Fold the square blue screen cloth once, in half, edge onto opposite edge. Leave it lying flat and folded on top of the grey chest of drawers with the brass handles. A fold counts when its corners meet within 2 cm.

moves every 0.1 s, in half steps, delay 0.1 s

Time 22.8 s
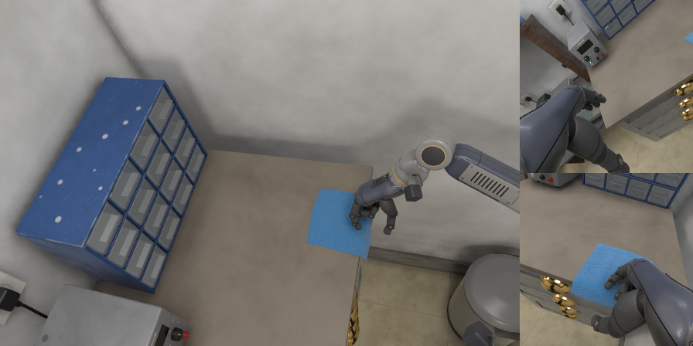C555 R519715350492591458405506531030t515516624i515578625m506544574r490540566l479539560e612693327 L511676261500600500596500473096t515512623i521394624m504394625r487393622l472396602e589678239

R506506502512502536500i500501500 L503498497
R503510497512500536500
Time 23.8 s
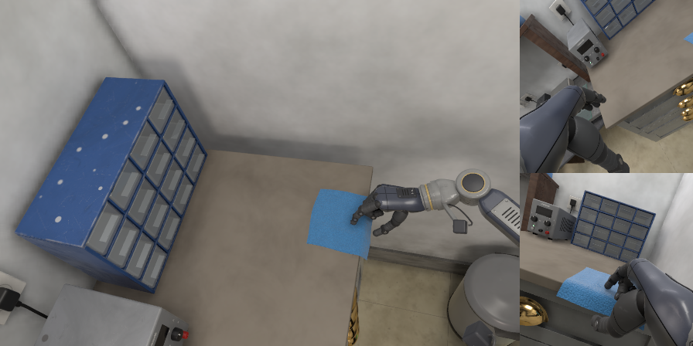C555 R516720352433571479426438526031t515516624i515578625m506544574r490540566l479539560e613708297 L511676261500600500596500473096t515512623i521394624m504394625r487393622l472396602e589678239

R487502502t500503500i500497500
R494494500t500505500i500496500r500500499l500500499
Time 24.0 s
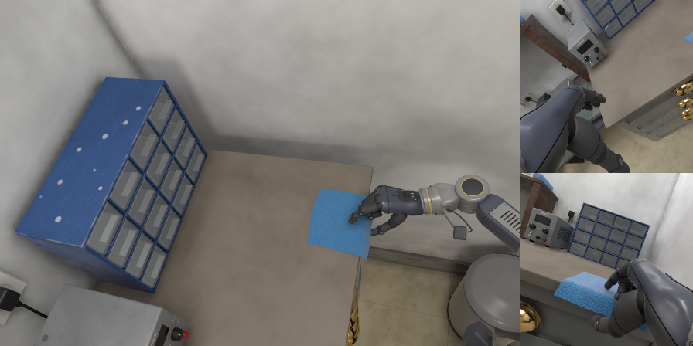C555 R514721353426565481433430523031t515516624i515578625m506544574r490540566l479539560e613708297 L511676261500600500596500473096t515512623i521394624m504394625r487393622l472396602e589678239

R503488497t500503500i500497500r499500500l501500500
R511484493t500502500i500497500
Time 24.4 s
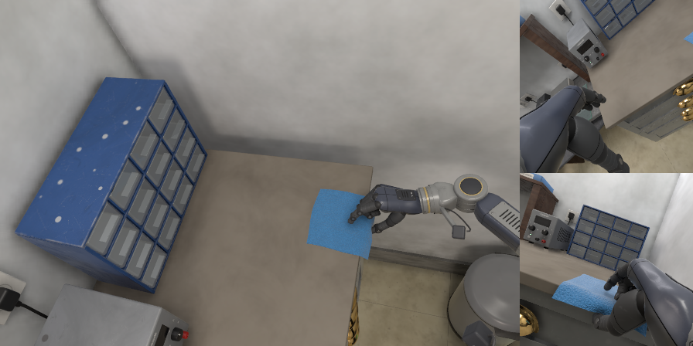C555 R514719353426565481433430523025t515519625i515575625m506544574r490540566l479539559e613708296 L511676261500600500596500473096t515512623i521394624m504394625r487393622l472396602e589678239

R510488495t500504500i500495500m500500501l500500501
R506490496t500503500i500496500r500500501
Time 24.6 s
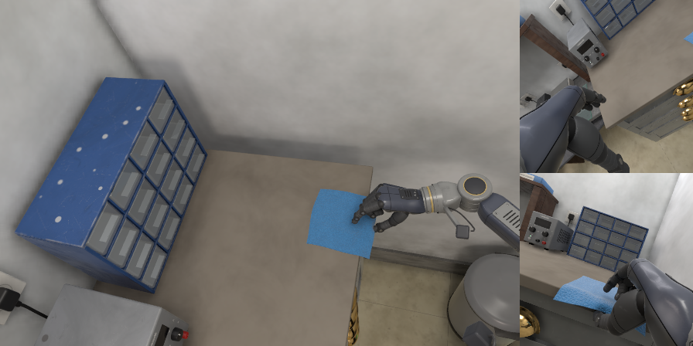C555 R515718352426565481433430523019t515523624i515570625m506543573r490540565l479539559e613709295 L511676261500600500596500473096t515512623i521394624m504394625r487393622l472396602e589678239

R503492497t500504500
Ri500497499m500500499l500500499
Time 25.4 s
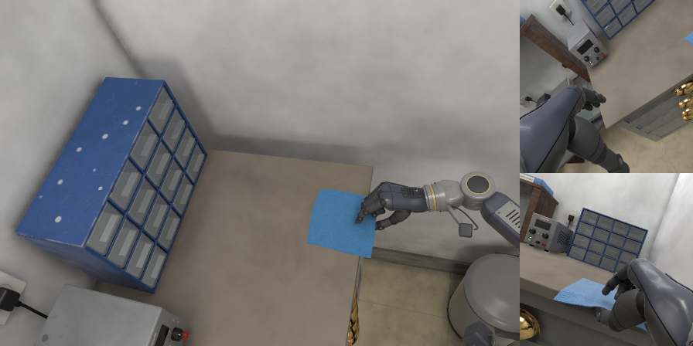C555 R516716352426565481433430523011t515529624i516565625m506543574r490540566l478539559e613709295 L511676261500600500596500473096t515512623i521394624m504394625r487393622l472396602e589678239

Rt500505499i500495499m500500498r500501499l501500499
Rt499500500i499500500m500500501r500500501l500500501
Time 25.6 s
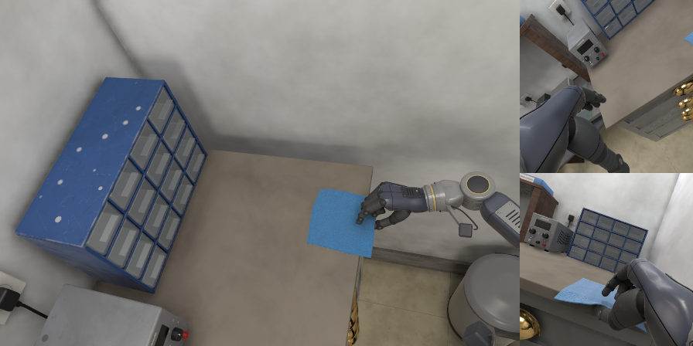C555 R516716352426565481433430523006t515532624i516563625m506544573r490540565l479539559e613709295 L511676261500600500596500473096t515512623i521394624m504394625r487393622l472396602e589678239

Rt500505499i500496499m500500499r500500499l500500499
Rt500498500i500502500m500500501r500500501l500500501
Rt501503499i501497499m500500499r500500499l501500500
Rt500499501i500500501m500500501r500500501l500500501
Rt500501500i500499500
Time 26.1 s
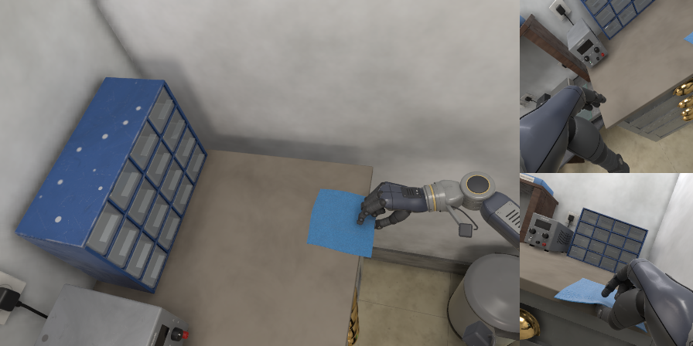C555 R516716352426565481433430523003t515534623i516560624m506544573r490540565l479539559e613709295 L511676261500600500596500473096t515512623i521394624m504394625r487393622l472396602e589678239

Rt500505499i500496499m500500498r500500498l500500498
Rt500501500i499500500m500500501r499500500l501500500
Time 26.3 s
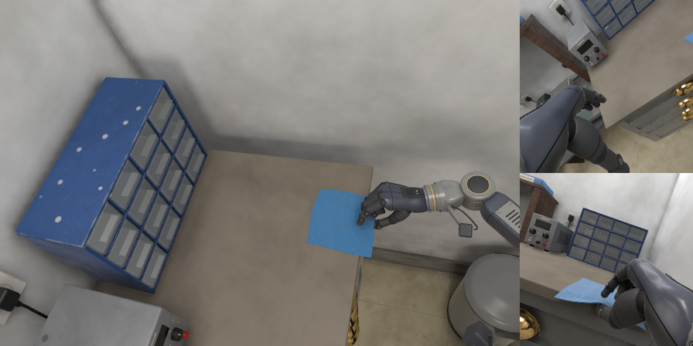C555 R516716352426565481433430523002t515534624i516560625m506544574r490540566l479539559e613709295 L511676261500600500596500473096t515512623i521394624m504394625r487393622l472396602e589678239

Rt500503499i500497499m500500499r500500499l500500499
R503500497t500497501i500501501m500500502r500500502l500500501
R503502497t500501500i500499500m499500500r500500501
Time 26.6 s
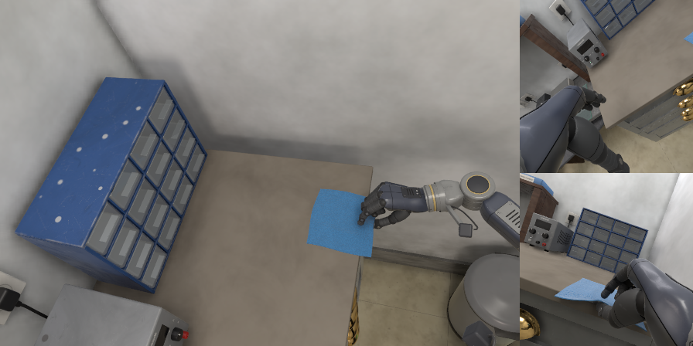C555 R516716352426565481433430523000t515537623i516558624m506544573r490540565l479539559e613709295 L511676261500600500596500473096t515512623i521394624m504394625r487393622l472396602e589678239

R503502497t500499501i500501501m500500501
R503502497t500502501i500498501
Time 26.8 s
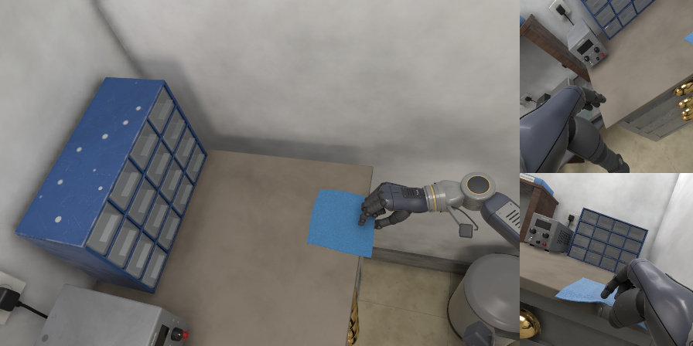C555 R516716352426565481433430523000t515536624i516558625m506544574r490540566l479539559e613709295 L511676261500600500596500473096t515512623i521394624m504394625r487393622l472396602e589678239

Rt500502501i500498501
Rt500504500i501496500
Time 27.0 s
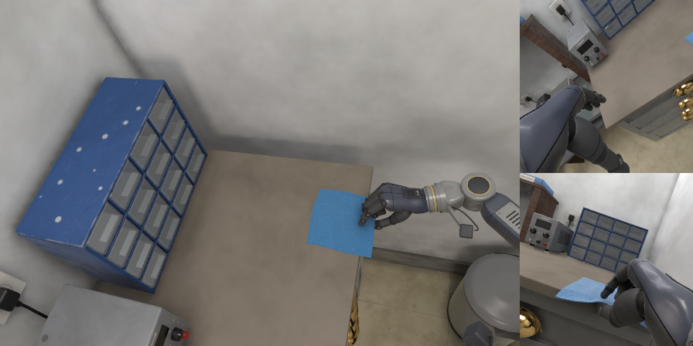C555 R516717352426565481433430523000t515536624i516558625m506544574r490540566l479539559e613709294 L511676261500600500596500473096t515512623i521394624m504394625r487393622l472396602e589678239

R501496498t500505500i501494500
R501492498499500497500t500505500
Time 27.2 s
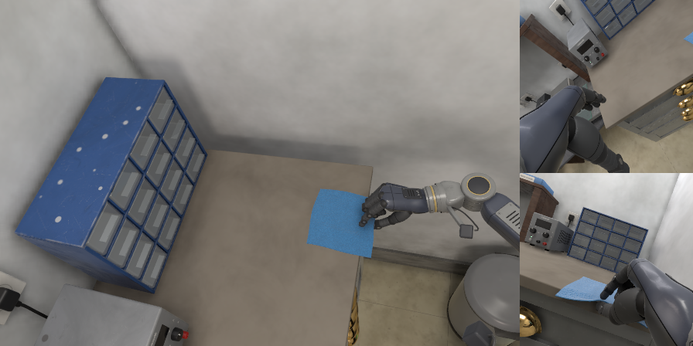C555 R517717352426565481433430523000t515538624i516556626m506544574r490540566l479539559e613709294 L511676261500600500596500473096t515512623i521394624m504394625r487393622l472396602e589678239

R498488499496500488500t500505500i501494499
R494482500492500476500t500507500i501492498
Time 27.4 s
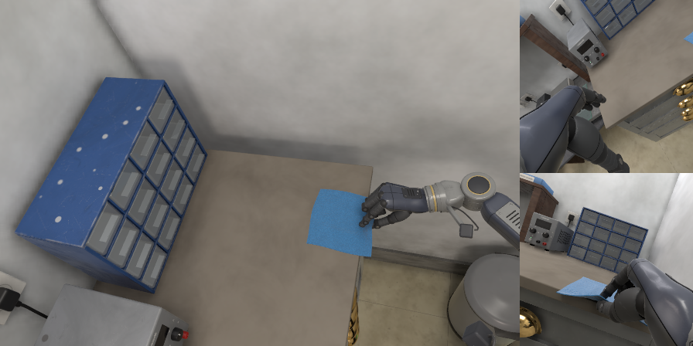C555 R516716352427565481432430524000t515539625i517555627m506544574r490540566l479539559e613709295 L511676261500600500596500473096t515512623i521394624m504394625r487393622l472396602e589678239

R489476502490500469500t500505499i500495499
R484474503489500466500t500508497i501490497m500500499r500500499
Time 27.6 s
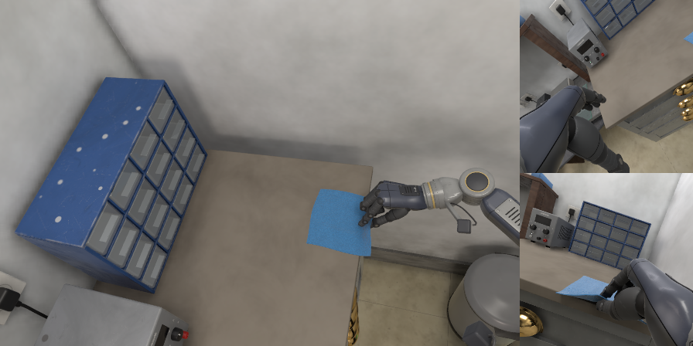C555 R516715352433571479426438526000t515540626i517555626m506544574r490540566l479539559e614708298 L511676261500600500596500473096t515512623i521394624m504394625r487393622l472396602e589678239

R482476504488500468500t501514495i502485495m500500497r500500497l500500497
R482480504491500471500l501500497e500468572
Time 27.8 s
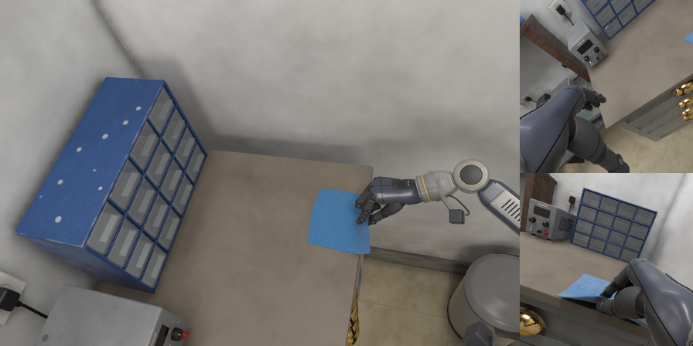C555 R514713353442578475419449528000t515539626i516553626m506544574r490540566l479539559e615706305 L511676261500600500596500473096t515512623i521394624m504394625r487393622l472396602e589678239

R489486502495500483500t501515496m500500497r500500497e500476547
Rm500500497r500500497l501501498
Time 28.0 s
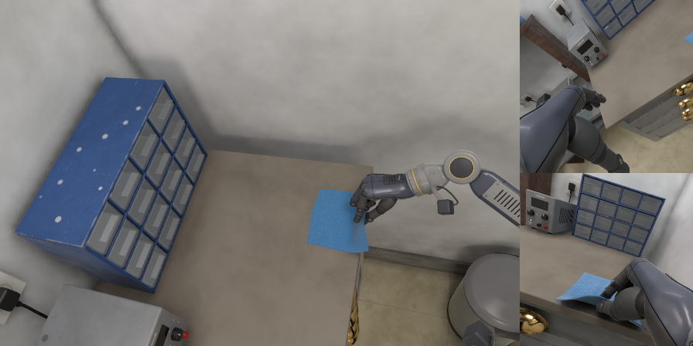C555 R513711354452583472413460530000t515538626i516552626m507544572r490540563l479539557e615702313 L511676261500600500596500473096t515512623i521394624m504394625r487393622l472396602e589678239

R501498496500502500500m500500497l500500498
Rm500500497r500500497l500500498
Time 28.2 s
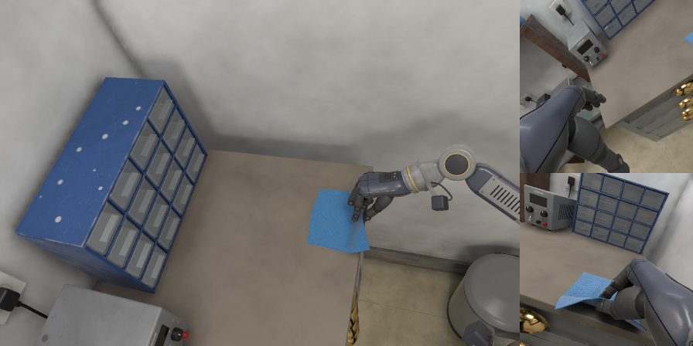C555 R512710354454584471413462530000t515539626i516553626m507544570r490540562l479540556e615701315 L511676261500600500596500473096t515512623i521394624m504394625r487393622l472396602e589678239

R503498499500500500500m500500497l500500498
Rm500500497r500501497l500501498
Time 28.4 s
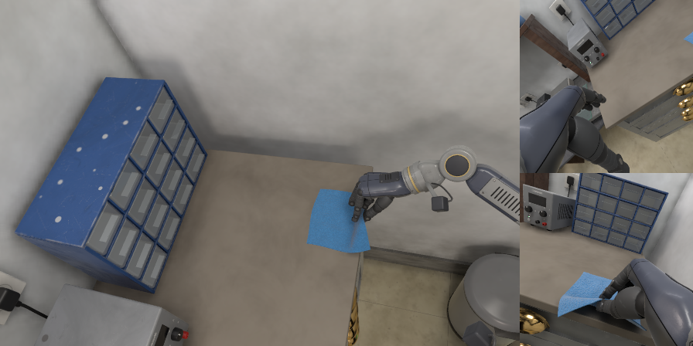C555 R512710354453584472413462531000t515539626i516553626m507544568r490540560l479540554e615701314 L511676261500600500596500473096t515512623i521394624m504394625r487393622l472396602e589678239

R501498498m500500497
Rm500501498l500501499
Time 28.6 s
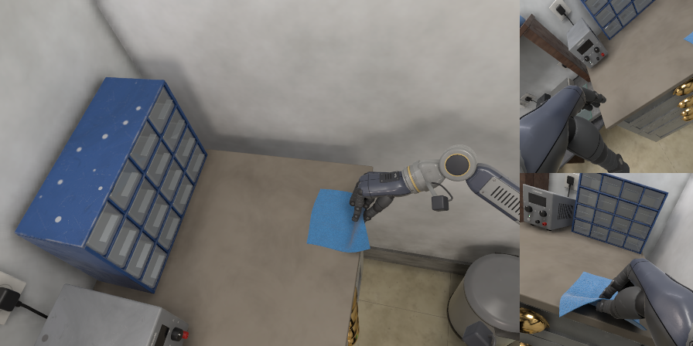C555 R512710354454584472413462531000t515539626i516553626m507544566r490540559l479540553e615701314 L511676261500600500596500473096t515512623i521394624m504394625r487393622l472396602e589678239

Rr500501499l500501499
hold
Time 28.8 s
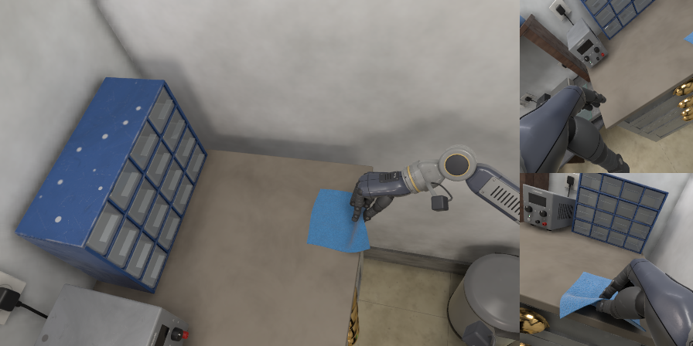C555 R512710354454584472413462531000t515539626i516553626m507544564r490541558l478541552e615701315 L511676261500600500596500473096t515512623i521394624m504394625r487393622l472396602e589678239

R496494501498500493500r500501499
R481486506494498481500r499501499
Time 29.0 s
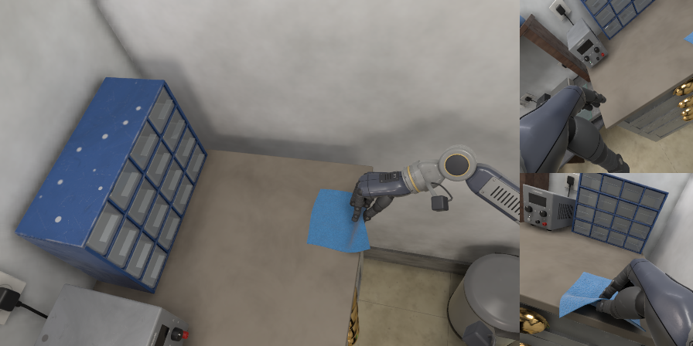C555 R512710354454584472413462531000t515539626i516553626m507545564r490541557l478541552e615701315 L511676261500600500596500473096t515512623i521394624m504394625r487393622l472396602e589678239

R469482510489498471500
R462482512488500468500
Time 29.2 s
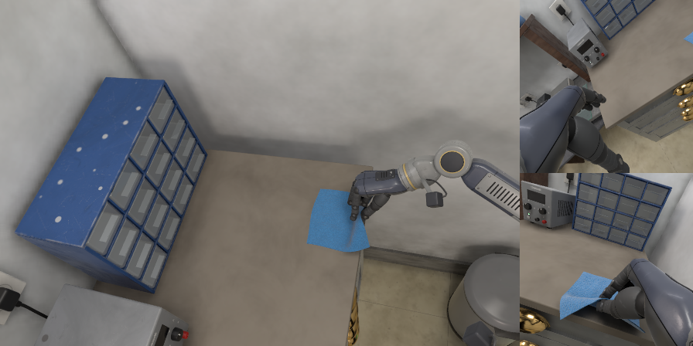C555 R510709354460586469410469531000t514539626i516553626m507545564r490542557l478541552e613698320 L511676261500600500596500473096t515512623i521394624m504394625r487393622l472396602e589678239

R459486513489502466500
R459494513491500467500
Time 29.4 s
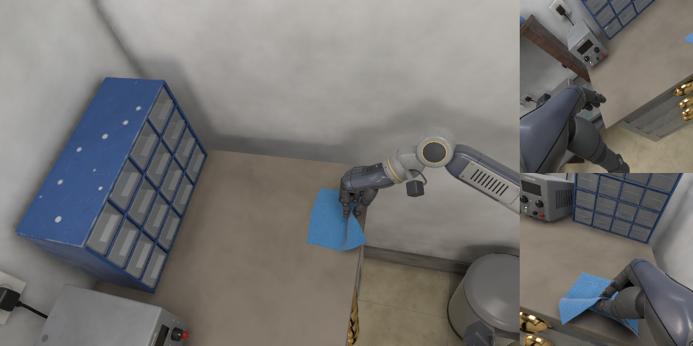C555 R506708356471589465407482532000t514539626i516553626m507545564r490542556l478541552e609692329 L511676261500600500596500473096t515512623i521394624m504394625r487393622l472396602e589678239

R462502512490500469500
R464508511490502469500
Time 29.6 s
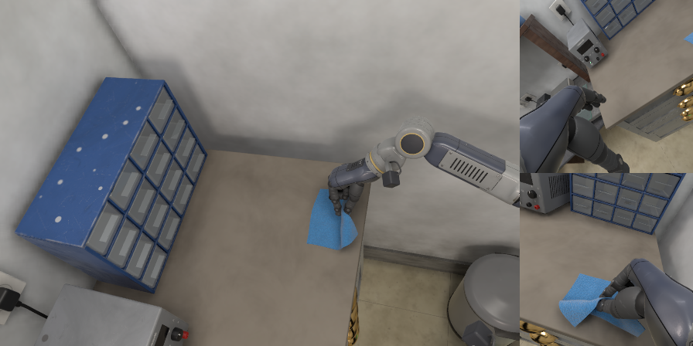C555 R502707358483590461405496532000t514539626i516553626m507545564r489542556l478541552e602685336 L511676261500600500596500473096t515512623i521394624m504394625r487393622l472396602e589678239

R467512509491500467500
R469518508490500469500
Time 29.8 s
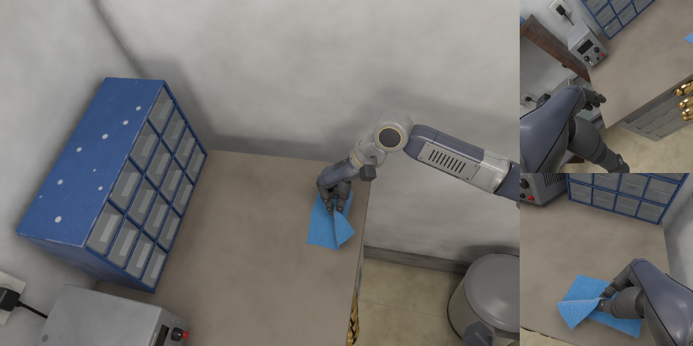C555 R498709359494590457406509532000t514539626i516552626m507545564r489542556l478541552e594678340 L511676261500600500596500473096t515512623i521394624m504394625r487393622l472396602e589678239

R475520506491500471500
R482518504494500476500
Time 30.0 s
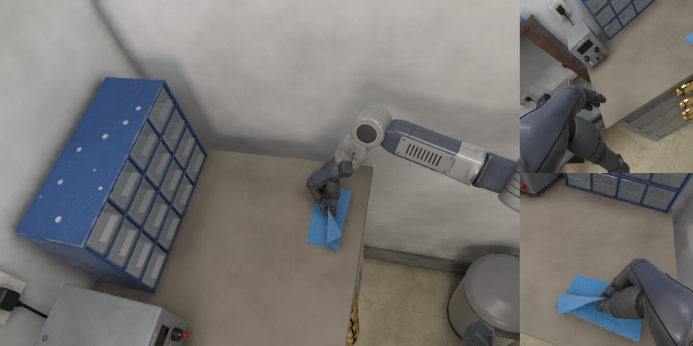C555 R495711360505588453408522531000t514539626i516553626m507545564r489542556l478541552e585672342 L511676261500600500596500473096t515512623i521394624m504394625r487393622l472396602e589678239

R490512503497500484500
R498506499
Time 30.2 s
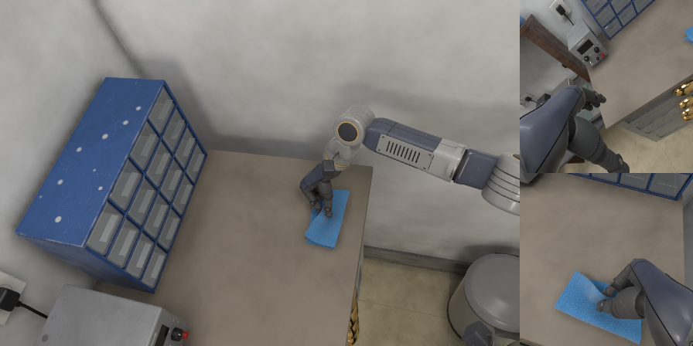C555 R493713361514585450410532530000t514539626i516552626m507545564r489542556l478541552e578667341 L511676261500600500596500473096t515512623i521394624m504394625r487393622l472396602e589678239

R501500496501502498500
hold
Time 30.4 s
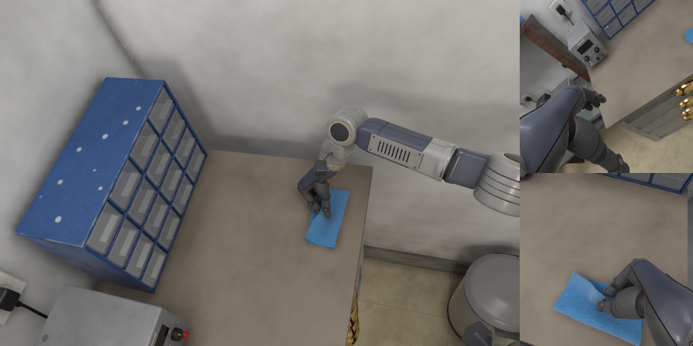C555 R493714361516585450411535530000t514539626i516553626m507545564r489542556l478541552e575665341 L511676261500600500596500473096t515512623i521394624m504394625r487393622l472396602e589678239

hold
hold
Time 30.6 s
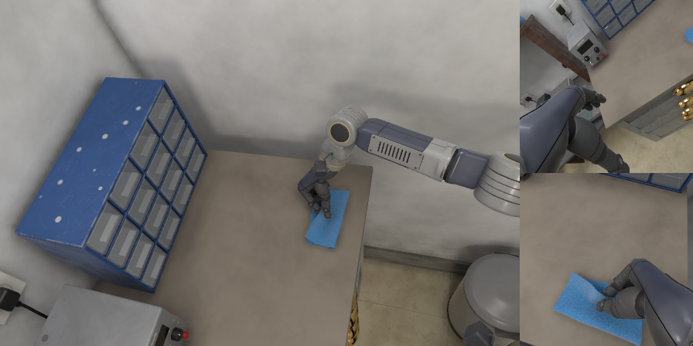C555 R493714361516585449412535531000t514539626i516552626m507545564r489542556l478541552e575665341 L511676261500600500596500473096t515512623i521394624m504394625r487393622l472396602e589678239

hold
R504496495
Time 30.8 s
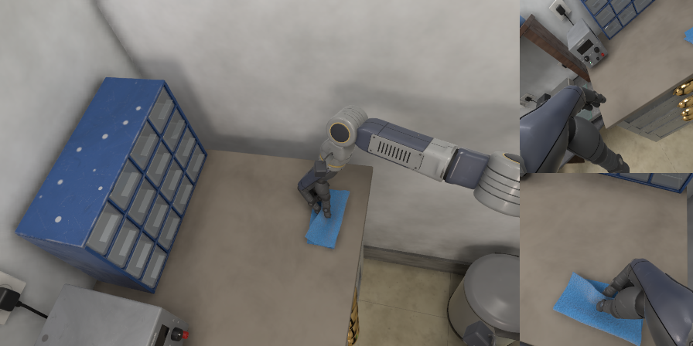C555 R493714361516585449412535531000t514539626i516552626m507545564r489542556l478541552e575665341 L511676261500600500596500473096t515512623i521394624m504394625r487393622l472396602e589678239

hold
hold
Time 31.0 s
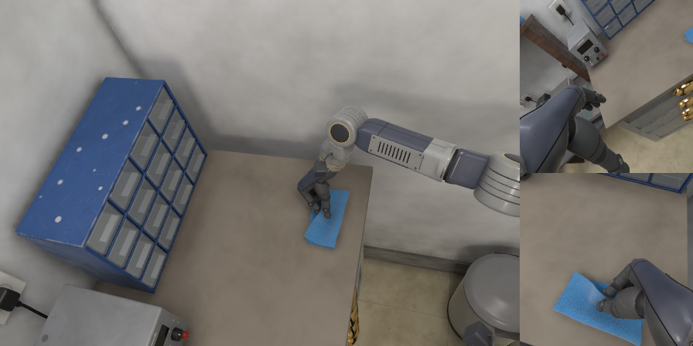C555 R493714361516585449412535531000t514539626i516552626m507545564r489542556l478541552e575665341 L511676261500600500596500473096t515512623i521394624m504394625r487393622l472396602e589678239

hold
hold
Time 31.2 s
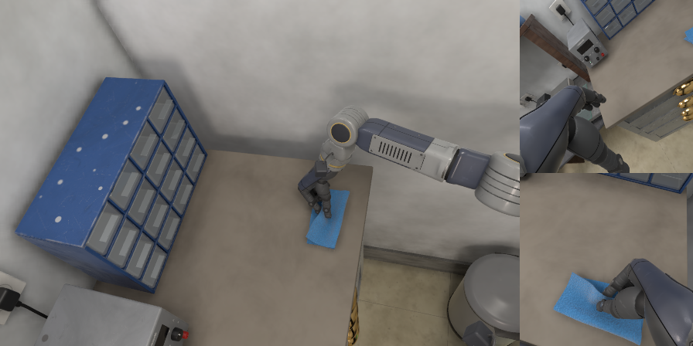C555 R493714361516585450412535531000t514539626i516552626m507545564r489542556l478541552e576665341 L511676261500600500596500473096t515512623i521394624m504394625r487393622l472396602e589678239

hold
hold
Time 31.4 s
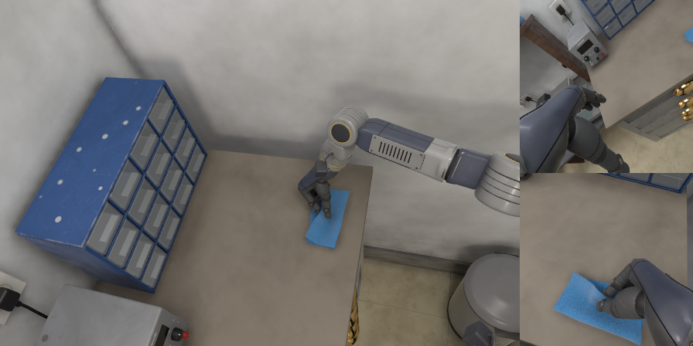C555 R493714361516585449412535531000t514539626i516552626m507545564r489542556l478541552e576665341 L511676261500600500596500473096t515512623i521394624m504394625r487393622l472396602e589678239

hold
hold
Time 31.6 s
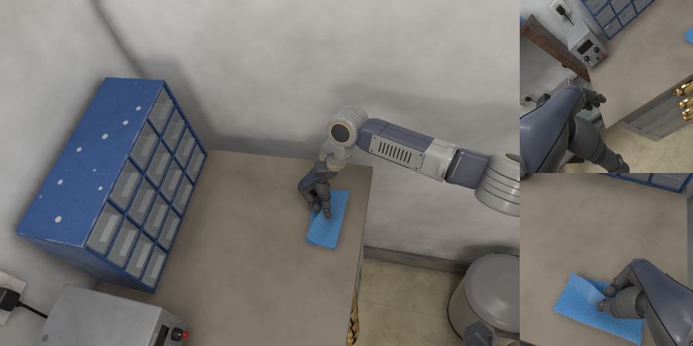C555 R493714361516585449412535531000t514539626i516552626m507545564r489542556l478541552e576665341 L511676261500600500596500473096t515512623i521394624m504394625r487393622l472396602e589678239

Rt501514496i502488496
Rt501508497i501494498m500499503r500500502l500500501
